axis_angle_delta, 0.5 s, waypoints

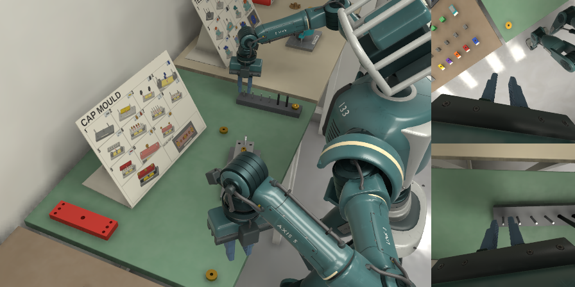R 508 -336 57, 0 0 -100, -97 -25 0, 21. L 220 479 301, 0 0 -100, -72 -70 0, 24. Base. Camera 61 967 1046, 29 -68 -68, -92 -40 1

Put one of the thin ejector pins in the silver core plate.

right position: 0.0 0.0 0.1; gripper: 0.0
base: 0.0 0.0 0.0
